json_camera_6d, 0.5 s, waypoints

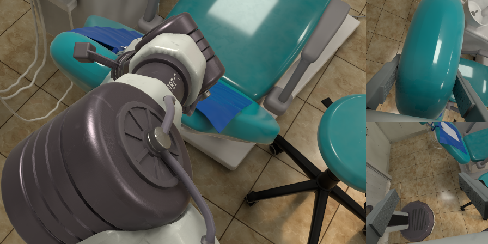R 537 188 434, -72 -8 69, 51 -73 45, 104. L -129 -79 763, -44 -7 90, 54 -81 20, 76. Camera 1772, 8 -44 -89
{"right": {"position": [0.537, 0.188, 0.434], "rotation": [-0.470, -0.676, -0.567, 0.513, -0.732, 0.448], "gripper": 0.104}, "left": {"position": [-0.129, -0.079, 0.763], "rotation": [-0.717, -0.576, -0.393, 0.542, -0.815, 0.205], "gripper": 0.076}}

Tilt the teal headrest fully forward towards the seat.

{"right": {"position": [0.537, 0.188, 0.434], "rotation": [-0.468, -0.676, -0.569, 0.512, -0.732, 0.449], "gripper": 0.104}, "left": {"position": [-0.116, -0.093, 0.767], "rotation": [-0.710, -0.581, -0.398, 0.557, -0.809, 0.186], "gripper": 0.066}}
